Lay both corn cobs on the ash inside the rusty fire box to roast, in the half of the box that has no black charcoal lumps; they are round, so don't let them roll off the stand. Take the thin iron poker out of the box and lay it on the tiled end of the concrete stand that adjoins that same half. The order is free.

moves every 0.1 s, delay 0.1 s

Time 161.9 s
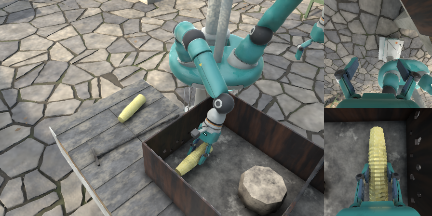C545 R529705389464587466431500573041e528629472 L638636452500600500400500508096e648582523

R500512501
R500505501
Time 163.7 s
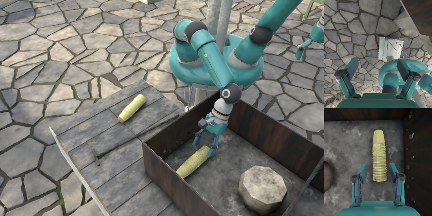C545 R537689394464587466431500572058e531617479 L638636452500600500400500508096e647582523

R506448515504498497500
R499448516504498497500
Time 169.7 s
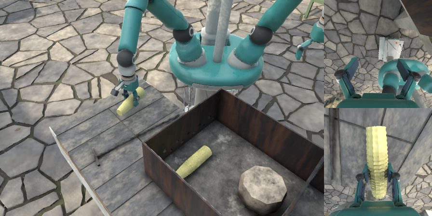C545 R461700463500600500415500552041e478597517 L638636452500600500400500508096e648582523

hold
R509489500
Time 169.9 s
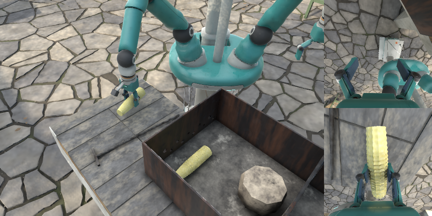C545 R461700463500600500415500552041e478597517 L638636452500600500400500508096e648582523

R519480499
R531472498
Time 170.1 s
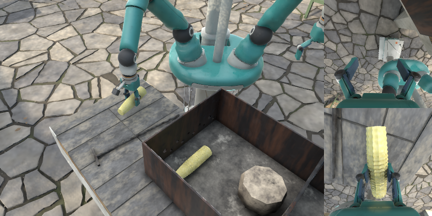C545 R465696463500600500415500552041e481595519 L638636452500600500400500508096e648582523

R539468496500498500500
R542466494500495500500
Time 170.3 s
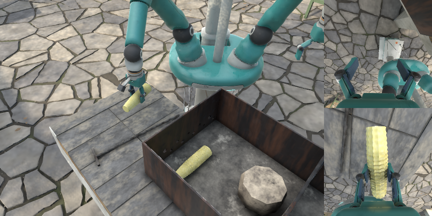C545 R473690462500600500414500551041e484591521 L638636452500600500400500508096e648582523

R543466493500492500500
R543467492500491500500
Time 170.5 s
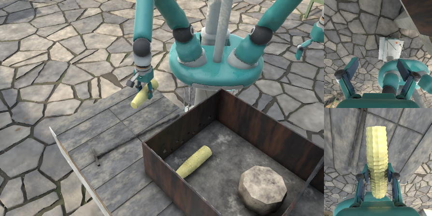C545 R482683460499600500411500546041e488588523 L638636452500600500400500508096e647582523

R543468491500490499500
R543468490500489499500
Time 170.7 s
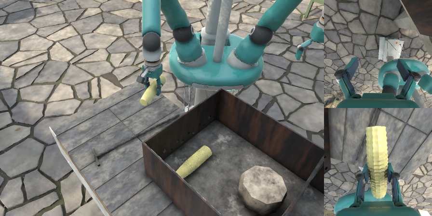C545 R491676458500600500408500540041e492587523 L638636452500600500400500508096e647582523

R543468488500488500500
R544469487500487500500
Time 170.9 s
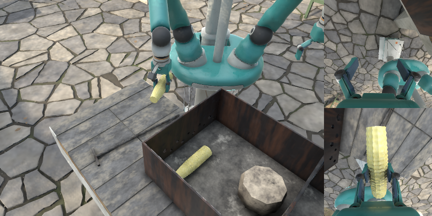C545 R501669455499600500405499531041e495585523 L638636452500600500400500508096e647582523

R544470486501487499500
R543471485501487499500
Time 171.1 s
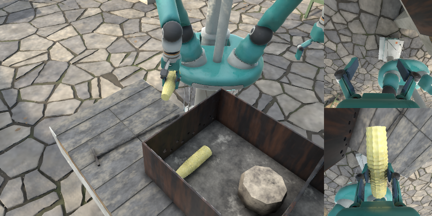C545 R510663452499600500402499522041e499585520 L638636452500600500400500508096e647582523

R543472484500487499500
R544473482499487500500
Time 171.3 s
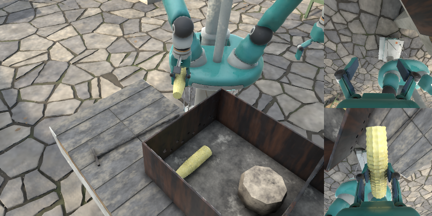C545 R519657448500600501401500512041e503585517 L638636452500600500400500508096e647582523

R544475480499487500500
R544478478500486499500
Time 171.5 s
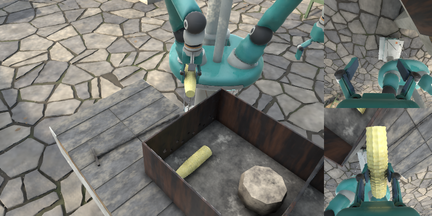C545 R529652444499600500400499502041e508586512 L638636452500600500400500508096e647582523

R544481477500486499500
R544486474500487500500
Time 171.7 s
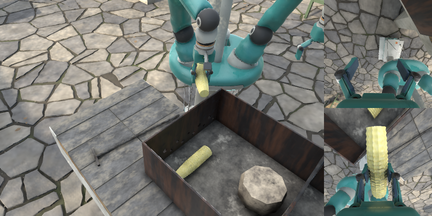C545 R538648439500600500400500491041e514589506 L638636452500600500400500508096e647582523

R543491471500487500500
R541500468500487500500
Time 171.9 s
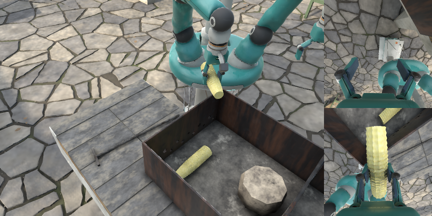C545 R548646432499600501402500482041e522593499 L638636452500600500400500508096e647582523

R538509467499488499500
R532522467499489499500
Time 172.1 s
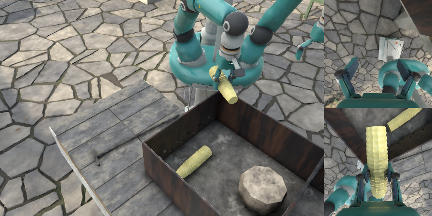C545 R556648425500600501404500472041e530601491 L638636452500600500400500508096e648582523

R525532469499489499500
R517540474499489500500
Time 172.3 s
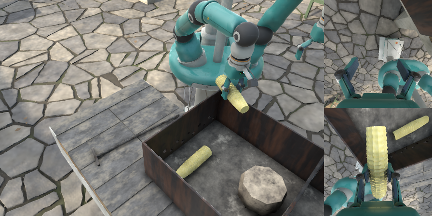C545 R562656418500600501407500464041e537610484 L638636452500600500400500508096e648582523

R511544477499490500500
R507547481499492500500
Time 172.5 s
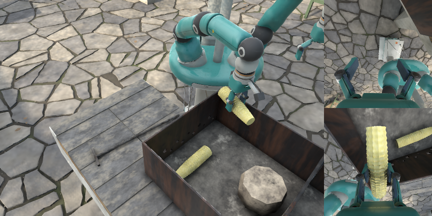C545 R564666413500600501410500457041e540618479 L638636452500600500400500508096e648582523

R504549485499494499500
R501550489
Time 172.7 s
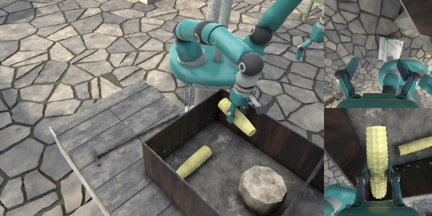C545 R565677410500600501412500453041e541623477 L638636452500600500400500508096e648582523

R500550491499499500500
R500549493
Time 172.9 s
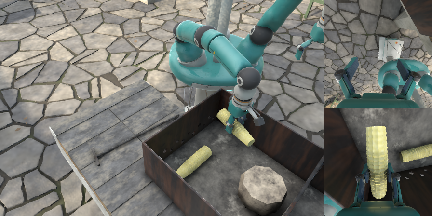C545 R565688408500600500412500452041e540628475 L638636452500600500400500508096e648582523

R500547496
R499538498
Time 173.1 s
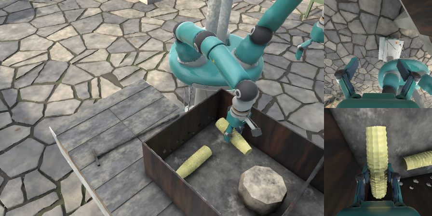C545 R566699406500600500412500452041e540632473 L638636452500600500400500508096e648582523

R499528499
R500518500
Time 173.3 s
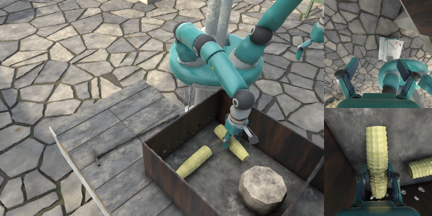C545 R565706406500600500412500452041e540635472 L638636452500600500400500508096e648582523

R500513501
R500505500
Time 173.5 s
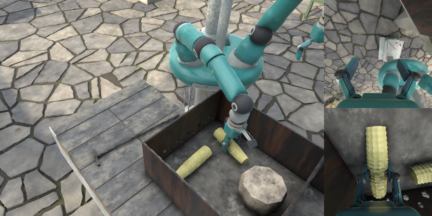C545 R565710406500600500412500452041e540636472 L638636452500600500400500508096e648582523

hold
hold
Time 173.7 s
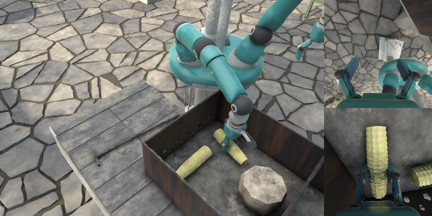C545 R565710406500600500412500452041e540636472 L638636452500600500400500508096e648582523

hold
R500500501500500500517
hold
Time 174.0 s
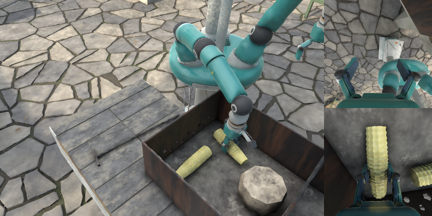C545 R565710406500600500412500452041e540636472 L638636452500600500400500508096e647582523

hold
hold
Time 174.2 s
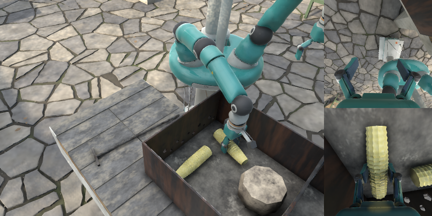C545 R565710406500600500412500452058e540636472 L638636452500600500400500508096e647582523

hold
hold
R500492500
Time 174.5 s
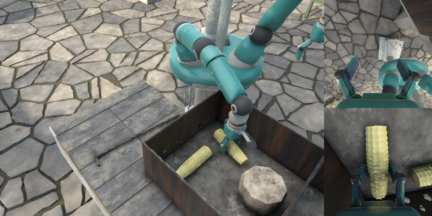C545 R565710406500600500412500452058e540636472 L638636452500600500400500508096e647582523

R500481500
R500467502
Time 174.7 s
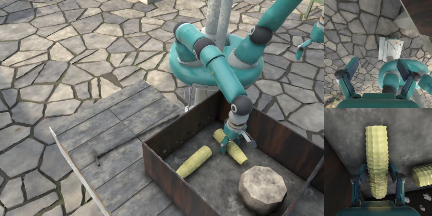C545 R565709406500600500412500452058e540635472 L638636452500600500400500508096e647582523

R499456504
R498451508
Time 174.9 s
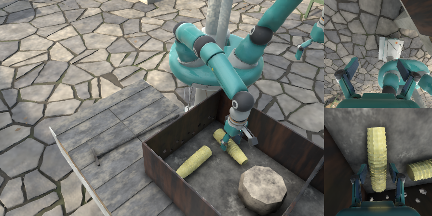C545 R565701406500600500412500452058e540631473 L638636452500600500400500508096e648582523

R496451514
R494452518
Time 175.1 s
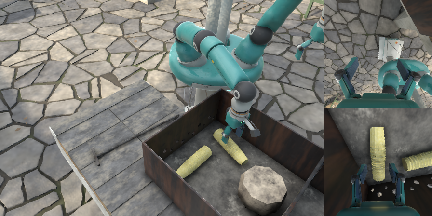C545 R565690408500600500412500452058e538623476 L638636452500600500400500508096e648582523

R494452520
R495453520
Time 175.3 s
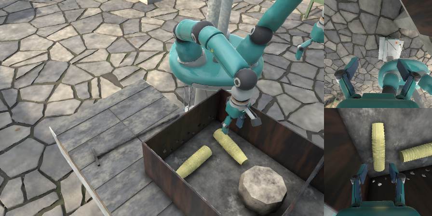C545 R563680412500600500412500452058e536616480 L638636452500600500400500508096e647582523

R495454519
R495460516
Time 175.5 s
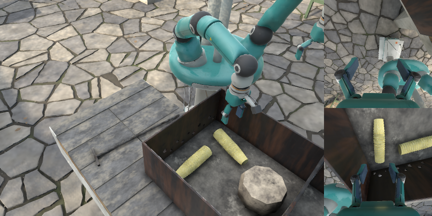C545 R562670416500600500412500452058e534609484 L638636452500600500400500508096e647582523

R496470513
R498482508
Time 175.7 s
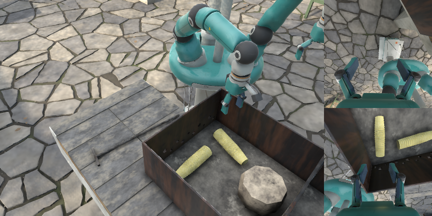C545 R561662420500600500412500452058e533606487 L638636452500600500400500508096e647582523

R499492503
R500498501
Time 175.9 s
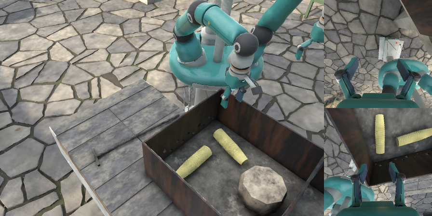C545 R561659421500600500412500452058e533605487 L638636452500600500400500508096e648582523

hold
hold
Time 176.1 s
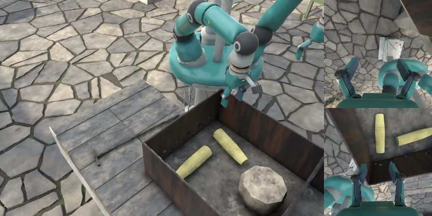C545 R561659421500600500412500452058e533605487 L638636452500600500400500508096e648582523

hold
hold
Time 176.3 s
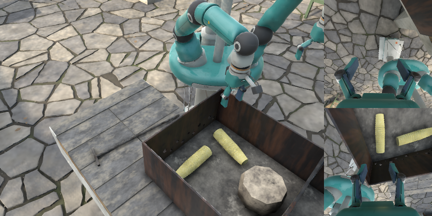C545 R561659421500600500412500452058e533605487 L638636452500600500400500508096e648582523

hold
hold
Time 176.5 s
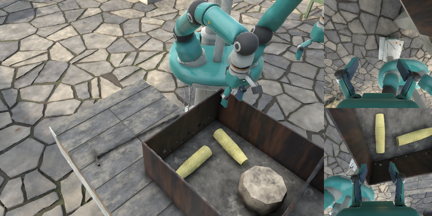C545 R561659421500600500412500452058e533605487 L638636452500600500400500508096e648582523

hold
hold
